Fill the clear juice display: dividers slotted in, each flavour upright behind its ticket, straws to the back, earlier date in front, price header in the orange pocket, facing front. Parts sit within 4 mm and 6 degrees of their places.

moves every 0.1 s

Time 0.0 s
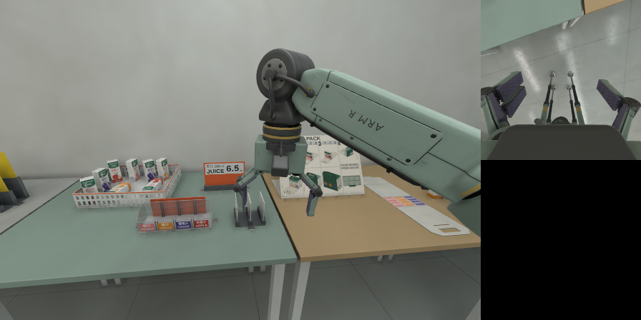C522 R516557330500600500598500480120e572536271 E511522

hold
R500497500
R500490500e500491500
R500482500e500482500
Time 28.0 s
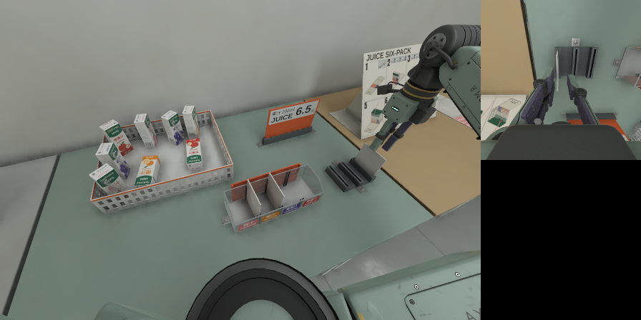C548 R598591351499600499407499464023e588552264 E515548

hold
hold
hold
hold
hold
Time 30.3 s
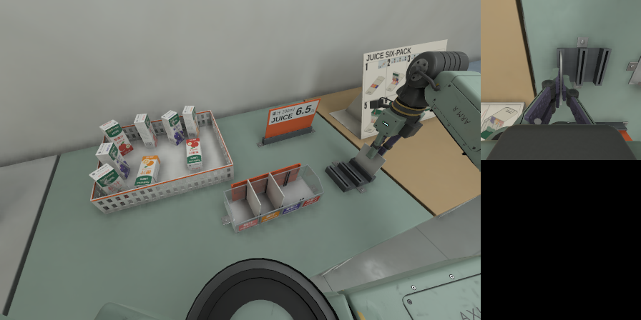C548 R598602352500600500407500464002e590558263 E515548

R500487500
R500473500
R499462499
R496460499
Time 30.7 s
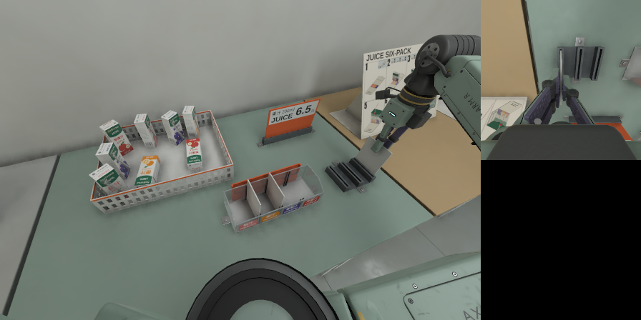C548 R598593351500600500407500464002e589553264 E515548

R491458497
R485458494
R475464489
R465473486
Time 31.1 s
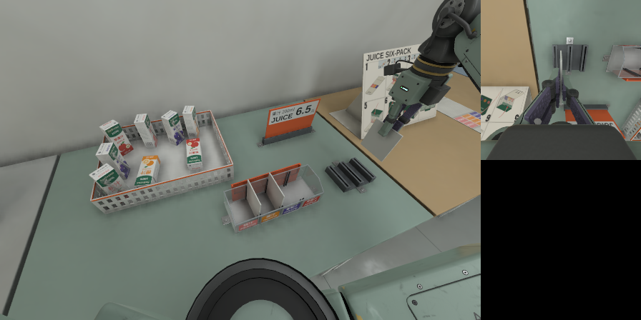C548 R592577349500600500407500464002e586545263 E515548

R456484483
R451496481
R448505479
R448510479
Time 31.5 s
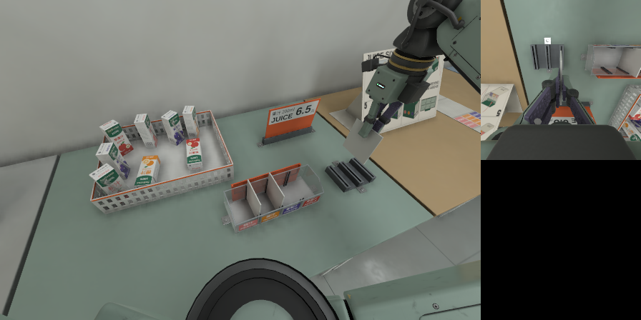C548 R573573341501600500407501464002e586541257 E515548

R446512479
R446513479
R445513479
R448513480
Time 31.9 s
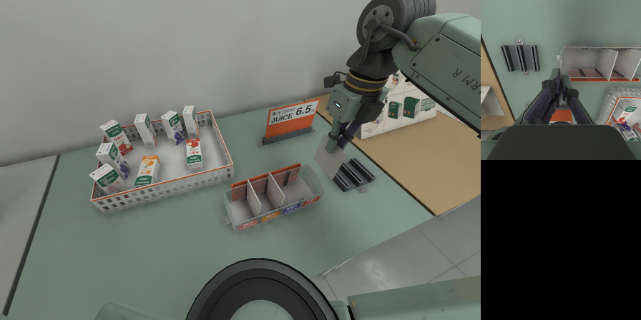C548 R551578333501600500407501464002e585540252 E515548

R456511483
R468508488
R482504493
hold
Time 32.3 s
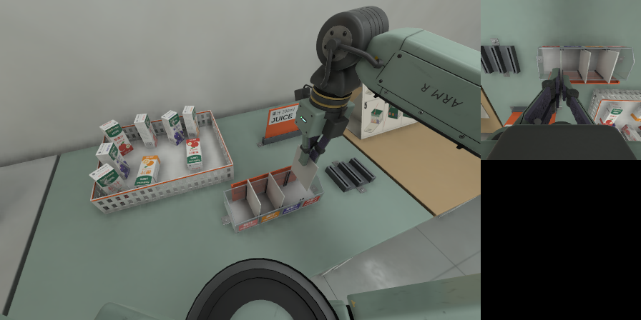C548 R537582327500600500407500464002e585538253 E515548

hold
hold
hold
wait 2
R500504500
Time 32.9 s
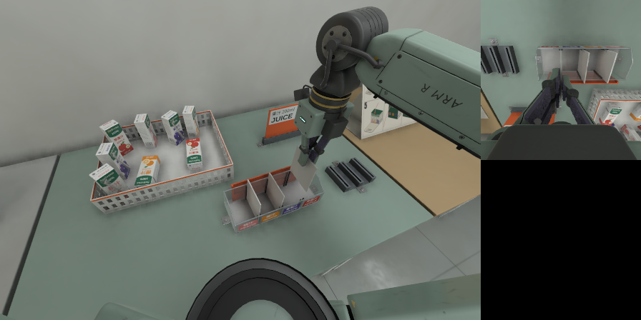C548 R537582327500600500407500464002e585539253 E515548

R499507501
R499508501
R499507501
R500506501
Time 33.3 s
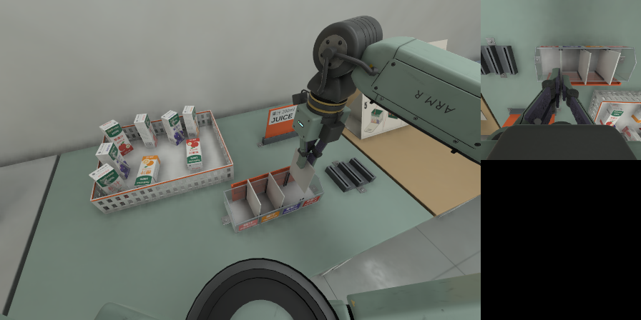C548 R536585327500600500407500464002e585540253 E515548

R499506502
R499509501
R500513501
R500515501
